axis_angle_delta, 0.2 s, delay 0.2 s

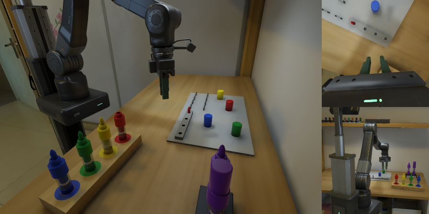R 612 33 153, -1 0 -100, 72 -69 0, 27. Base. Camera 934 -409 370, -55 71 -44, 81 59 -5

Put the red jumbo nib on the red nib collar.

position: 1.3 9.4 -3.4; rotation: 0.87 -0.49 0.00 0.5
base: 0.0 0.0 0.0
